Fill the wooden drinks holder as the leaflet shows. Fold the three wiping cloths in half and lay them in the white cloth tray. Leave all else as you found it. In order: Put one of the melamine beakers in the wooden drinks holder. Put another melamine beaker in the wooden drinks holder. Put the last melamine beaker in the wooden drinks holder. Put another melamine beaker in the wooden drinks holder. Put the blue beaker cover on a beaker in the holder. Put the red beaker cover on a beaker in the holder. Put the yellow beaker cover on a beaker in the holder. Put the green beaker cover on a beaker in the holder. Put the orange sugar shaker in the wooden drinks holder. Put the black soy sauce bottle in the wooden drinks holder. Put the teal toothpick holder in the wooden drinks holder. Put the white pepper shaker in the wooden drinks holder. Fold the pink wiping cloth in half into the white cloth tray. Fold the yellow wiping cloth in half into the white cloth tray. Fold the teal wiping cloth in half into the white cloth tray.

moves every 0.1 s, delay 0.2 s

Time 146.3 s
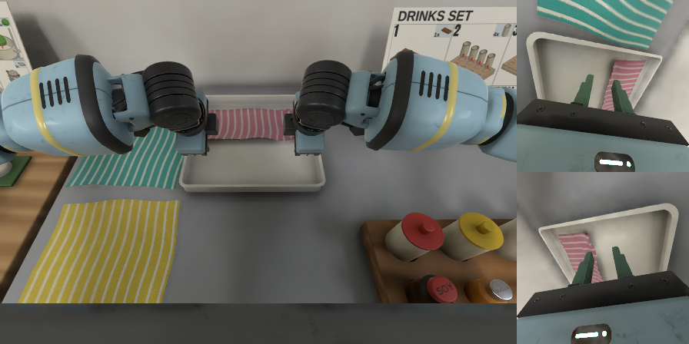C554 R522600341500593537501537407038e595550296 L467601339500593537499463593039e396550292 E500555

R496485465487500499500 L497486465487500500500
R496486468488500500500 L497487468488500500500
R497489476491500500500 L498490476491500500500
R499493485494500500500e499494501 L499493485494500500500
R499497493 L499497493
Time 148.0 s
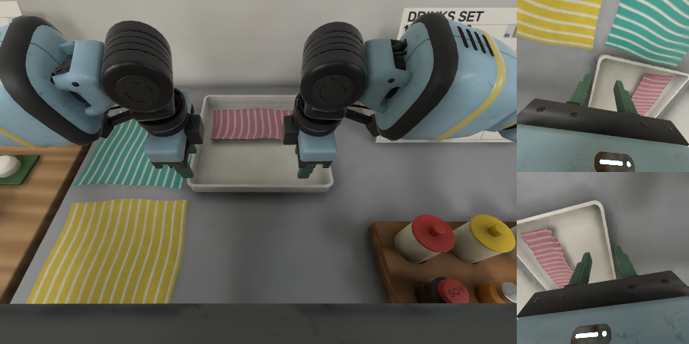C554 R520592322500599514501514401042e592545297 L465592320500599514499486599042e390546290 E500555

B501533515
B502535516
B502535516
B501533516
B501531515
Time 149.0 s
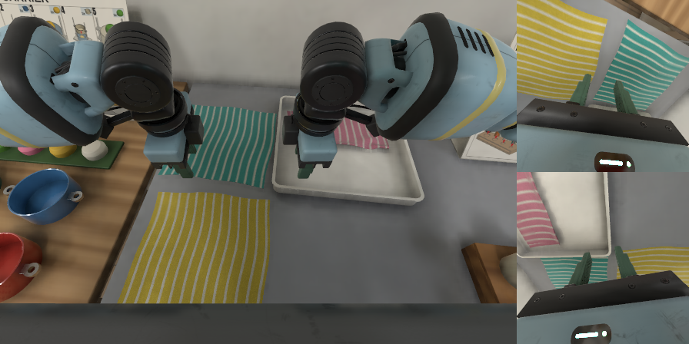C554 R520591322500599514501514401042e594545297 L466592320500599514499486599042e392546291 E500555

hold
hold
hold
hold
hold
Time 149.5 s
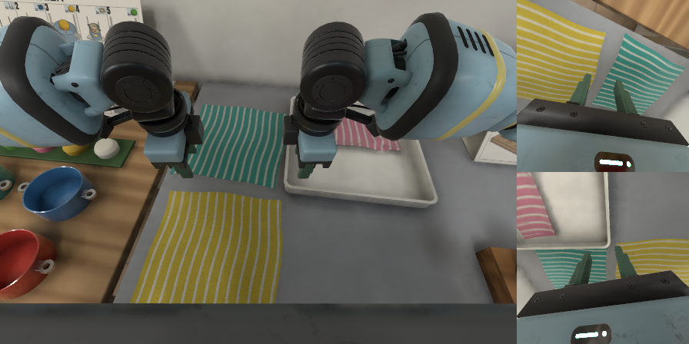C554 R520591322500599514501514401042e594545297 L465592320500599514499486599042e392546291 E500555

hold
hold
R498502494499501500503 L498502495499501500503
R495504487 L494504489
R490507477498502500500 L489508481498502500500
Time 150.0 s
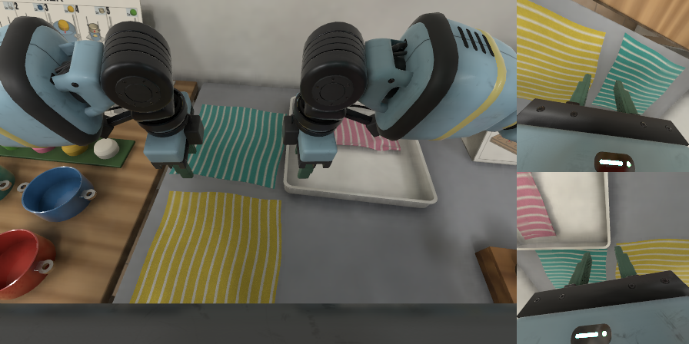C554 R520592321500599514500514401045e594546296 L465593319500599513500487599043e392546291 E500555

R487510468496503500500 L486510474496503500500
R485512463495503500500 L484512470495504500500
R484512462495504500503 L483513469495504500504
R484512461495504500500 L483513468495504500500
R484513461495504500500e484510504 L483513468495504501500
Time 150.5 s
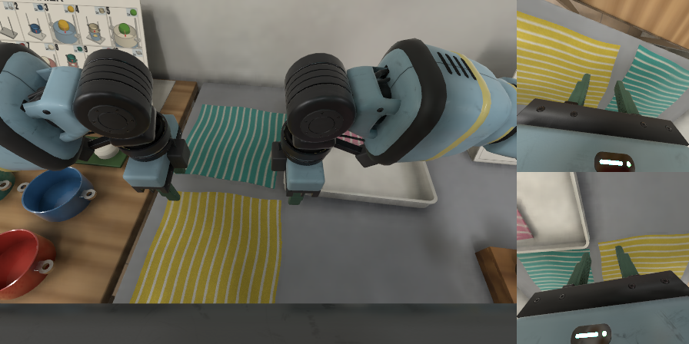C554 R513597304500600507495507400048e589551298 L458598305501600507505493600049e383550284 E500555

R485516464496503500500 L485517471496503501500
R488520470497502500500 L488521475497502500500
R493527479498502501500 L492527483498502500500e491509488
R496531487498501501500 L496531489
R499526494 L498527494
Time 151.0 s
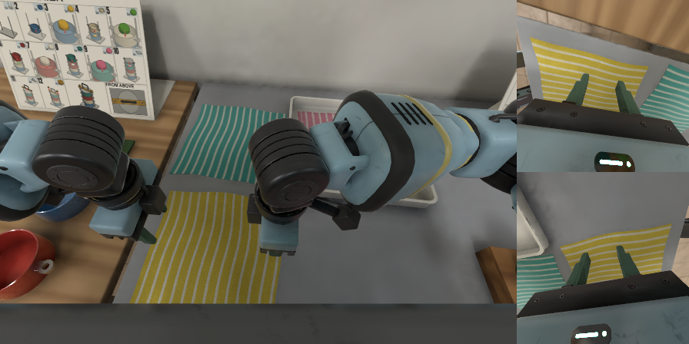C554 R506606288501600501490501401048e581558299 L451607291500600501510499599049e375554275 E500555

R499517497 L499518497
R500508499 L500508499
R500503500
hold
R500500500
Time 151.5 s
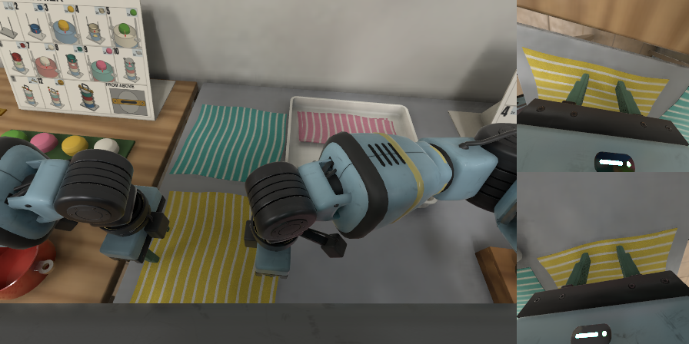C554 R505616285500600500489500401048e581564297 L450617289500600500511500599049e375558274 E500555

R500500500 L500501500
R499504501501499500500 L500505499499499500500
R499508502 L499509498499498500500
R499507502500499500500 L499507498
hold
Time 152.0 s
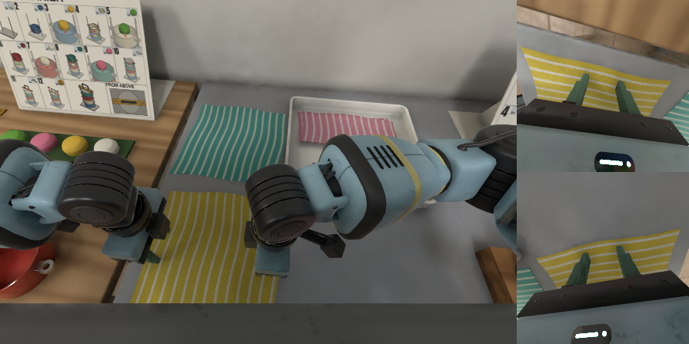C554 R505618285500600500490500401048e581564297 L450619288500600499509501600049e375559273 E500555

hold
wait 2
R500501500 L500501500
R500503500 L500503500
R500503500 L500503500
R500503500 L501502501
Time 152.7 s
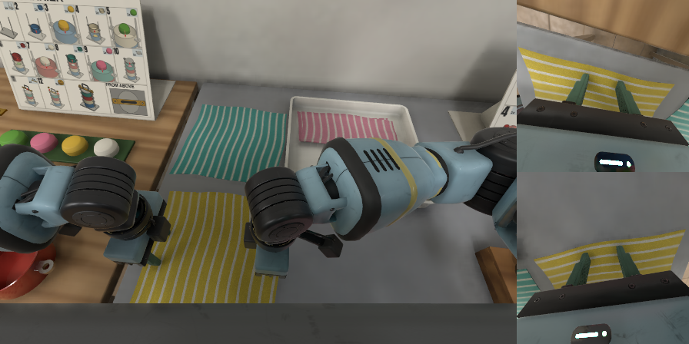C554 R505620286500600500491500400048e581565297 L450620288500600499509501600049e375560273 E500555

R500503500 L501503501
R500503500
L500502500
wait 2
R500503500500500500495 L500502501500500500494
hold
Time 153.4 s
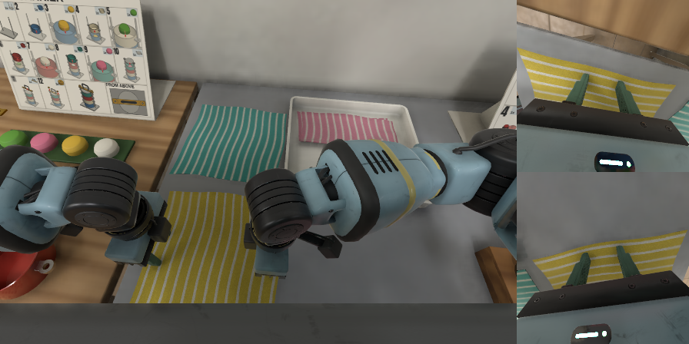C554 R505620286500600501491501400048e581565297 L450621288500600499509501600049e375560273 E500555

hold
L500503500
R500502500499500500494 L500502500500500500495
hold
R500503500
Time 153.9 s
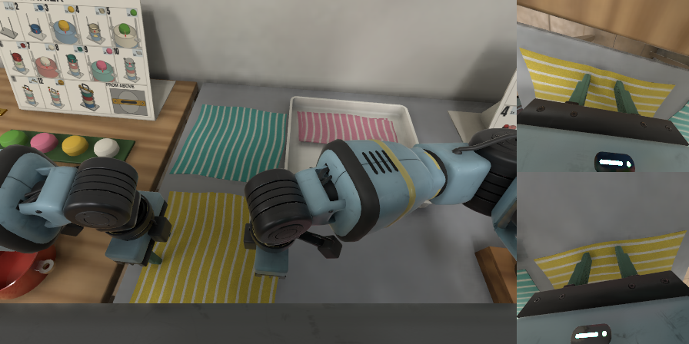C554 R505620286500600500491500400038e581565297 L450621288500600499509501600039e375560273 E500555

R500503500500500500500
R500503500500500500495 L500503501501500500494
hold
hold
L500502501
R500503499500500500495 L500502501500499499495
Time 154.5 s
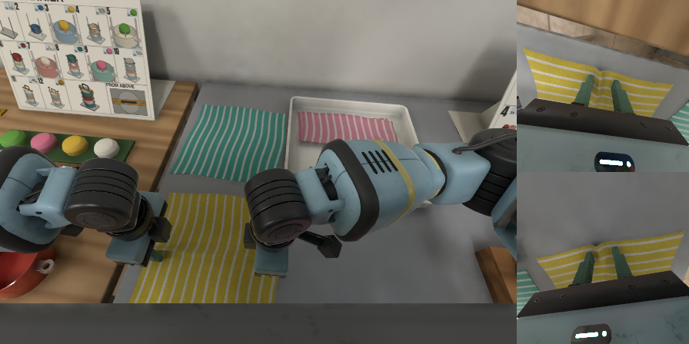C554 R505620286500600501491501400034e581565297 L450621288499600500510500600033e375560274 E500555

hold
hold
hold
R500503500499500500494 L500503501500500500494
hold
hold
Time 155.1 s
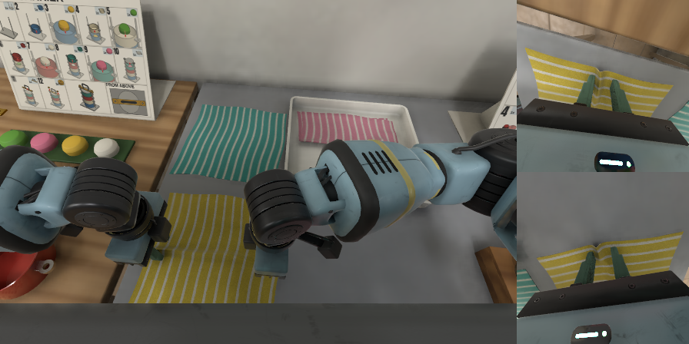C554 R505620286500600501491501400024e581565297 L450621288500600499509501600024e375560273 E500555

L500502501
R501502500500500500495 L500502500500500500495
R501503500
hold
L500503500
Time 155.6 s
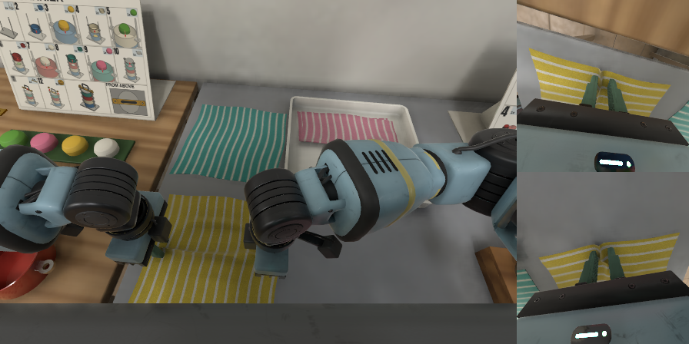C554 R505620286500600501491501400019e581565297 L450621288500600499509501600019e375560273 E500555

R500503500500500500494 L500503500500500500494
hold
hold
L500502501
R500503500499500500496 L500502501500500500496
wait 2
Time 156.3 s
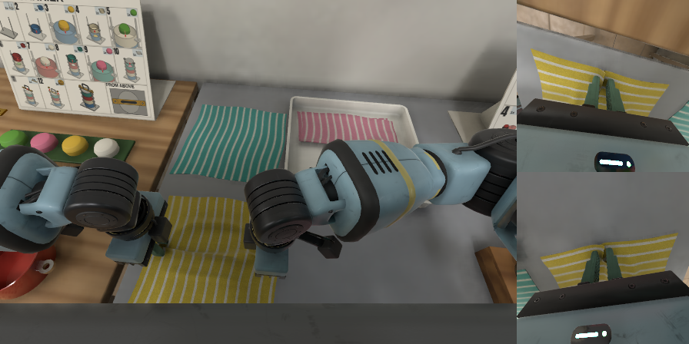C554 R505620286500600500491500400010e581565297 L450621288499600499509501600010e375560274 E500555

L500503501
R501503500500500500497 L500503501500500499497
R501503500500500500497
L499502502
hold
R501503499499500500497 L500502502501500500497
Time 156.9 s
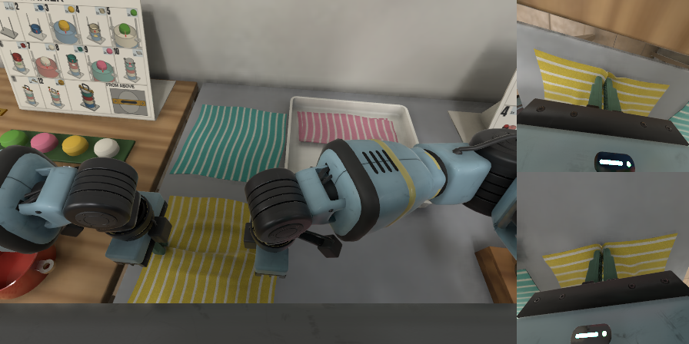C554 R505620286500600501491501400004e581565297 L450621288500600499509501600005e375560273 E500555

hold
L500503501
hold
hold
R501504499500500499504 L500502501500500500504
hold
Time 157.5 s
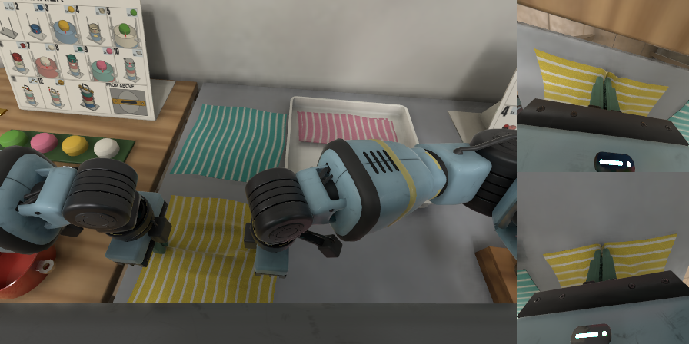C554 R505620286500600501491500400002e581565297 L450621288500600500509500600002e375560273 E500555

R501503499
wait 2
R501500499 L500500501
R501497499499500500500 L500496501
R500490500 L499490501
R500484500 L500483500
R500479500 L500479500
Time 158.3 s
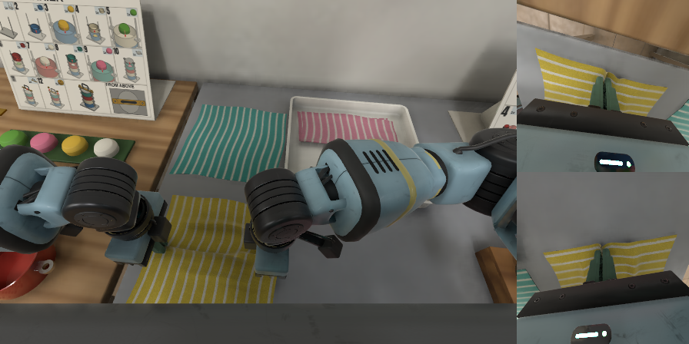C554 R505618286500600500491500400002e581564297 L450618288500600500509500600002e375559273 E500555

R500477500 L500477500
R500476500 L500476500500499500500
R500476500 L500475500
R500476500 L500475501
R501476500499500500500 L500476501
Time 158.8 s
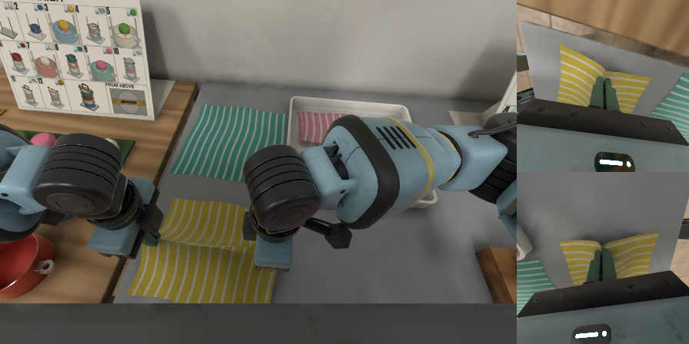C554 R505605285500600500491500400002e580558299 L450606288500600500508500600002e374554275 E500555

R501476500 L501476500
R502476501e499482503 L502476500
R504476503e503475503 L504476503e505485507
R508477505e508471500 L508477505501500500500
R514477507501500500500e515475498 L514477508
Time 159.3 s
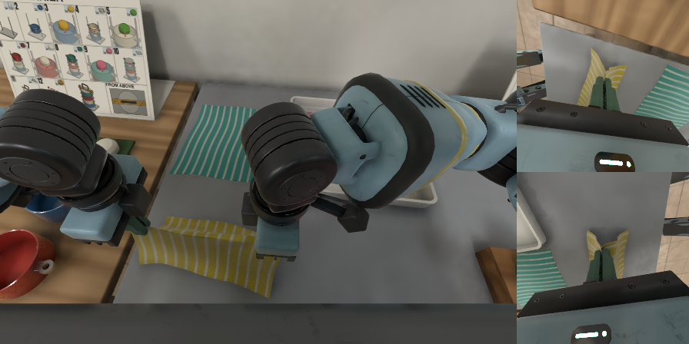C554 R505593286500600499491499400002e581548301 L450593289500600500508500600002e376547277 E500555

R518479509502501499500 L518478511501501500500
R521481511502501499500 L521480513502501500500
R523483513502501500500 L524482514
R525488514502501500500 L525488514503501500500
R526492515503501499500 L527493516504501500500
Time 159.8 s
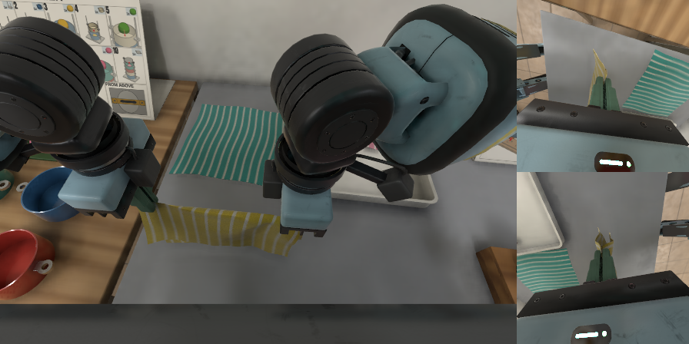C554 R516580291500600503490503401002e591539298 L461580295500600503509497600002e386541287 E500555

R528497516503500499500 L528497517503500499500
R529499517503500499500 L529498517503500499500
R529500517504501500500 L529500518504501500500
R528500517504501500500 L529500517504501500500e527495512
R528501517504500499500 L529500517504500499500e525493510
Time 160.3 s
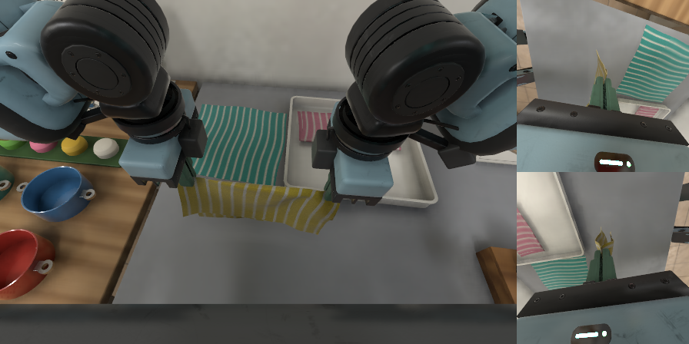C554 R531578300501600508489508401002e606538291 L476578304500600509511491599002e401539296 E500555

R529501517504500499500 L529500518504500499500e525495509
R529501517503501499500 L528500518504501499500e528500509
R529499517503501500500 L529499517504501499500e528500508
R529499517504500500500 L529500517504500500500e529498507
R529499517504500499500 L529499518504500500500e527494505
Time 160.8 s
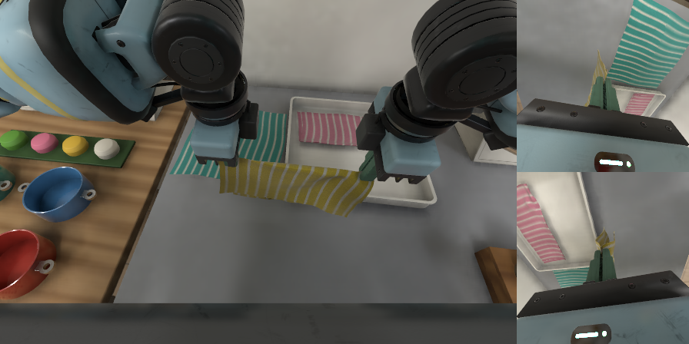C554 R547578309502599514488514402002e619539281 L492578314502599516511484598002e416537301 E500555

R529501516503501499500 L529500518504501499500
R529501517504501500500 L529499517504501499500
R528500517504500500500 L528500517503500499500
R528500518504500499500 L528499518504500499500
R526500519504500499500 L526500520505500499500
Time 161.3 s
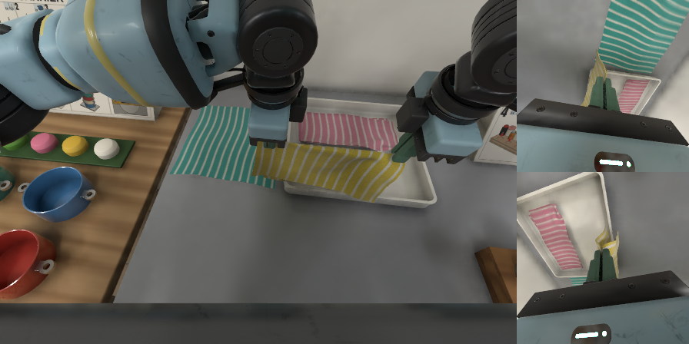C554 R562578318502598521488521403002e628540271 L507579323502598521512479597002e432536303 E500555

R524501522505501499500 L524501522505501500500
R521502525505501499500 L521501525505501499500
R519503527505500499500 L519502528506500499500
R517504529506500499500 L517503530506500499500
R516504531507500499500 L516503531507500499500
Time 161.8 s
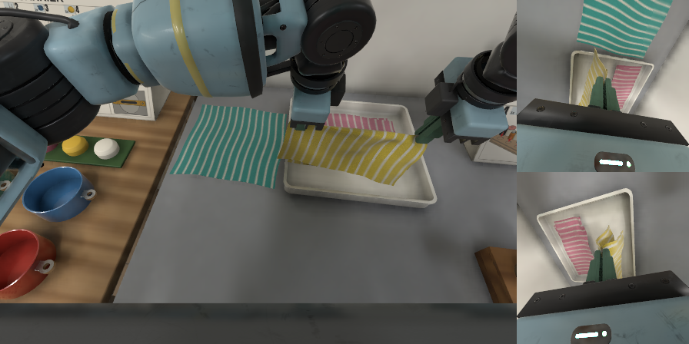C554 R576579331504596529488529405002e631542266 L521579337504595530512470595002e445536303 E500555

R515504531507500500500 L515503531507500499500
R514504530506500500500 L514504530506500499500
R512506528505500499500 L512505528505500499500
R510507525504500499500 L509506526504500499500
R507508520 L506507521503500500500
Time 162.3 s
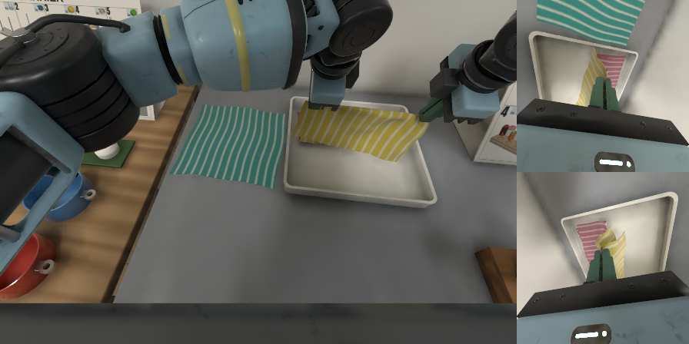C554 R584582348505592539488539409002e630544268 L529582353505592540511460591002e456537301 E500555

R504508516502500500500 L504508516
R502506511 L502506511
R500503506 L501503506
L500501503
hold
